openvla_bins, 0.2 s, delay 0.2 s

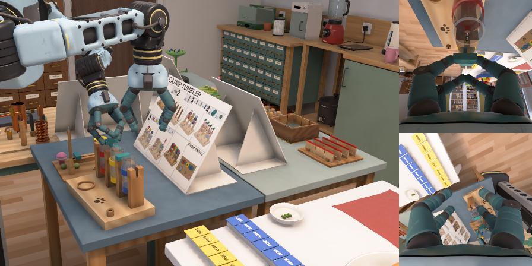R -112 -22 965, -3 93 37, -99 1 -12, 45, tips 18 -31 131, 19 30 131, -19 31 131, -19 -30 131. L -248 10 1262, 33 93 -18, 81 -18 56, 33, tips 19 24 130, 19 -25 131, -19 -5 125, -19 5 125. Base. Camera 661, 4 -93 -36

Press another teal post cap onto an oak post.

128 128 128 128 128 128 104 128 128 128 128 128 128 128 128 128 128 128 128 129 131 132 124 126 127 41 128 128 128 128 128 128 128 128 128 128 128 128 128 128 128
